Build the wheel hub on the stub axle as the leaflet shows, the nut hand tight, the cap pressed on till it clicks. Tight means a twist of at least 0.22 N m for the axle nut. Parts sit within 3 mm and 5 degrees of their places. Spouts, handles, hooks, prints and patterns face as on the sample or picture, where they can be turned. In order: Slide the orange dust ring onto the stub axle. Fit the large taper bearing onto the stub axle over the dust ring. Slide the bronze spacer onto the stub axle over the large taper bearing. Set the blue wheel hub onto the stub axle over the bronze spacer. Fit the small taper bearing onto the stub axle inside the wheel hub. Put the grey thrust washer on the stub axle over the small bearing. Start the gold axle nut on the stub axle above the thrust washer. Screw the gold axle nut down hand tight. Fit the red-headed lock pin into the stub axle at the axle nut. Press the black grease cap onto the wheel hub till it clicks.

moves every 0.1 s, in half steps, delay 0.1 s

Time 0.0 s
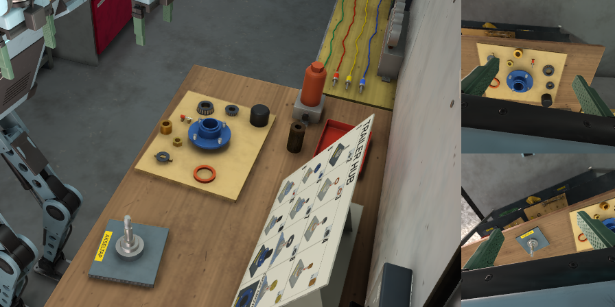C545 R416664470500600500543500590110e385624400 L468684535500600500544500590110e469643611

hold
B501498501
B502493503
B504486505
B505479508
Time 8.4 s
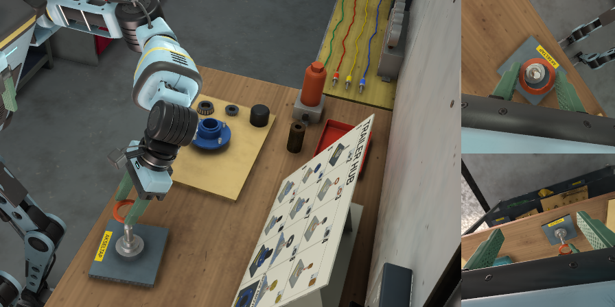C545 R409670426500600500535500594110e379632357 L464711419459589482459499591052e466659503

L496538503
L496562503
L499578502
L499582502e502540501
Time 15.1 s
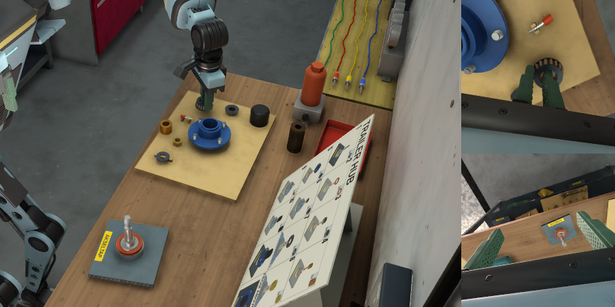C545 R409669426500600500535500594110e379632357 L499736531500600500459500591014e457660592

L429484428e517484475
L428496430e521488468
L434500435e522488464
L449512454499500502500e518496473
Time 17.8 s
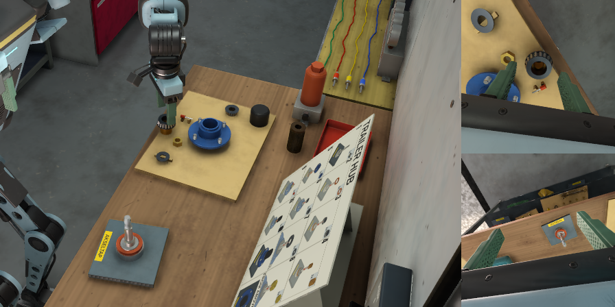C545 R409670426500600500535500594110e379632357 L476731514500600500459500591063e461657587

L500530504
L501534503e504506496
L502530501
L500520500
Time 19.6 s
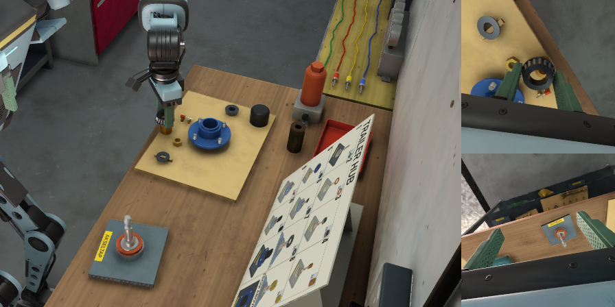C545 R409669426500600500535500594110e379632357 L475730507500600500459500591047e464655580

L489470394e536464402
L489476389
L489476389
L488478391
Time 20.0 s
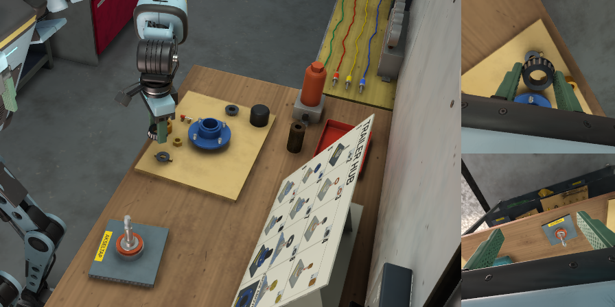C545 R409670426500600500535500594110e379632357 L473724484500600501459499591047e471649558

L488478391e510486400
L488478391498500499500e503488396
L489476389e497492395
L488476391e491496394
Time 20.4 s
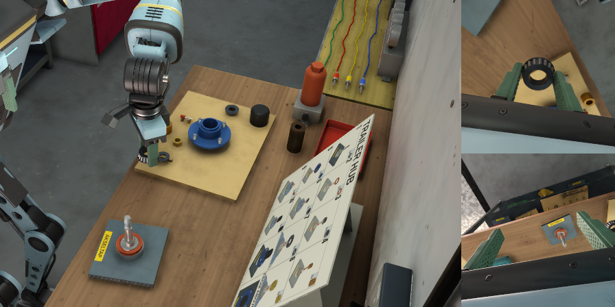C545 R409669426500600500535500594110e379632357 L470719457500600501459499591047e472647535

L490478392e483496400
L490478392e478502402
L488478391e470504400
L489482394
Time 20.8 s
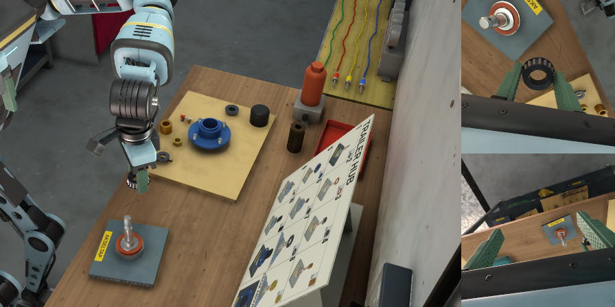C545 R409670426500600500535500594110e379632357 L467714436500600500459500591047e467647512

L491490403
L493500429
L497510458
L500510482
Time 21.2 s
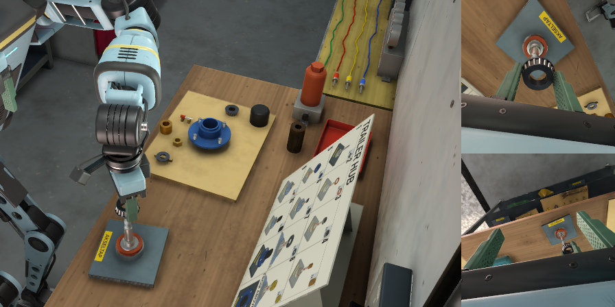C545 R409670426500600500535500594110e379632357 L465715420500600500459500591047e461651497

hold
hold
hold
L500512500
L500530500
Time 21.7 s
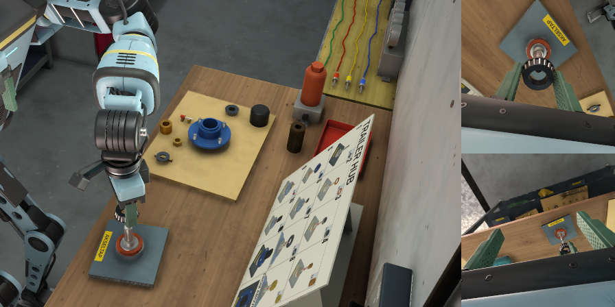C545 R409670426500600500535500594110e379632357 L465715420500600500459500591047e461652496

L500550500e504522497
L500562500e503526495
L500562500e503528495
L499554502
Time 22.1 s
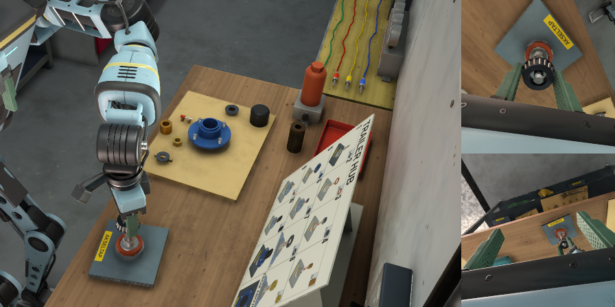C545 R409670426500600500535500594110e379632357 L465728420500600500459500591047e461658495

L499538502
L500524500
L500516500
L500516500
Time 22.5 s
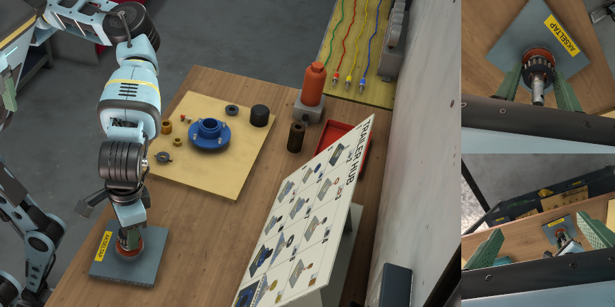C545 R409670426500600500535500594110e379632357 L465734420500600500459500591047e462661495

L500516500
L500514500
L500508500
L500506500500500500516
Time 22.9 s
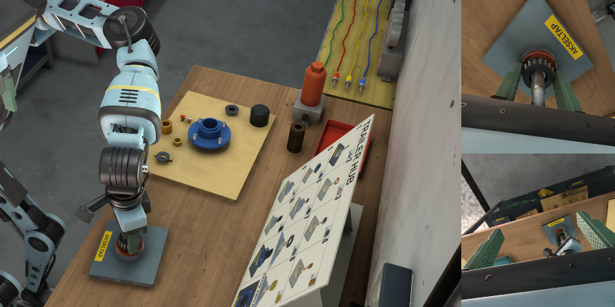C545 R409670426500600500535500594110e379632357 L465737420500600500459500591047e462663494

hold
hold
hold
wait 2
L501480503
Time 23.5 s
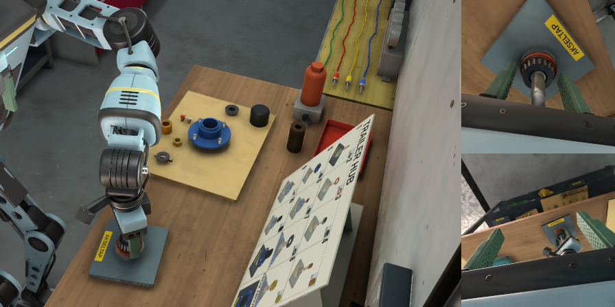C545 R409670426500600500535500594110e379632357 L465738420500600500459500591063e462663494

L502464510500498500497
L504458540500494500500e518458540
L508464573500492500500
L511476598500492500500
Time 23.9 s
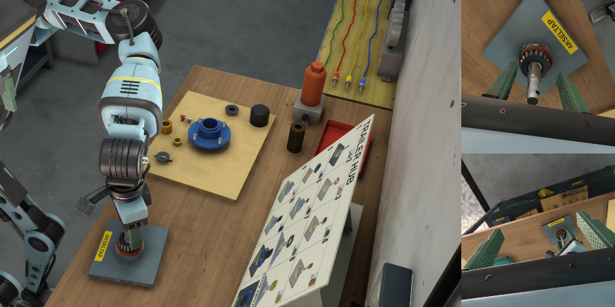C545 R409670426500600500535500594110e379632357 L466730428500600500456500590060e465656503

L511492606500492500497
L512500609502492501500e527474601
L512500609501492503500e522478603
L510498608501492503500e514484606
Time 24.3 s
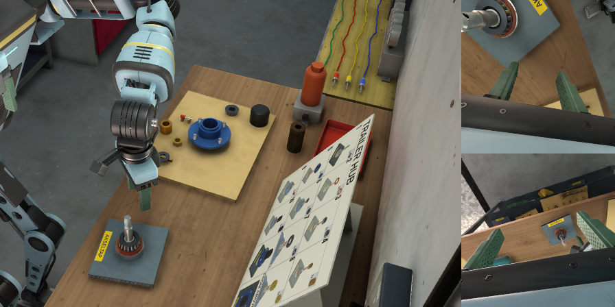C545 R409670426500600500535500594110e379632357 L469729451500600500451500587057e472651525

L511500611500492500496e509490603
L511500611500492500500e501490601
L512500609502492501500e494492605
L512500609502492501500e487496605
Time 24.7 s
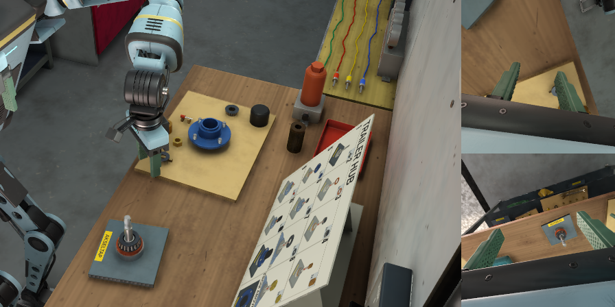C545 R409670426500600500535500594110e379632357 L471729472500600499446501584053e473648548

L512498609502492501496
L509500610502494501500
L510500608500494500500
L510504604500494500500e461516599
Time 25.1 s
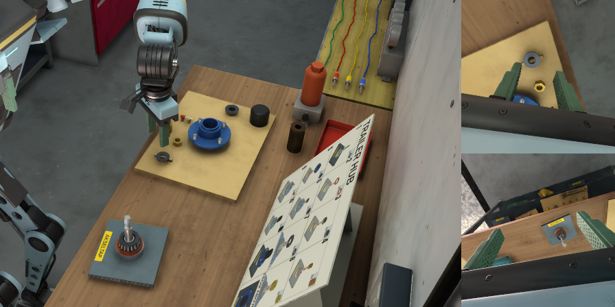C545 R409669426500600500535500594110e379632357 L474728496500600500442500581049e467650572

L510510595502494501497e460512583
L508516569502492501500e471518557
L504520540e484516532
L503512517501496498500e494510512
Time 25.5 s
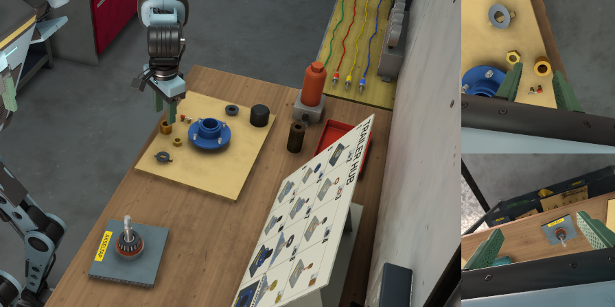C545 R409669426500600500535500594110e379632357 L476731514500600499437500578046e461654586

Le499504502
hold
L500502500
hold
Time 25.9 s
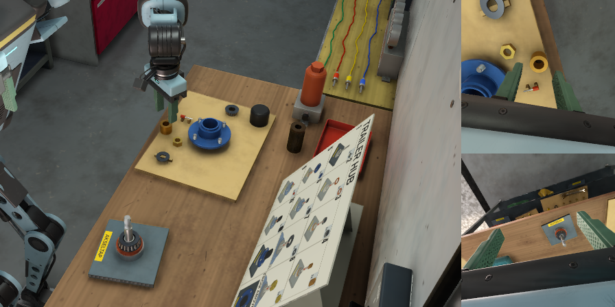C545 R409670426500600500535500594110e379632357 L476732514500600500437501577046e460654587

L500506500502506501500
L500514500502512501500e504514500
L499528502500512500500e504528504
L499538502500510500500
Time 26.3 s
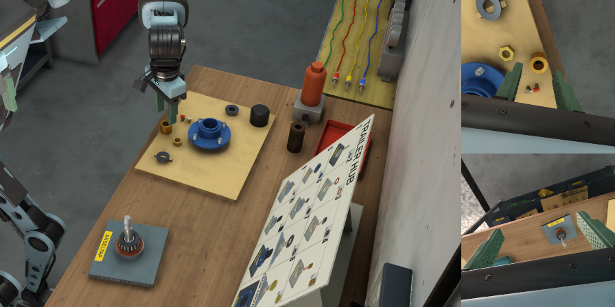C545 R409670426500600500535500594110e379632357 L476734514500600500441500581046e461657587

L500538500
L500534500
L500522500
L498510499
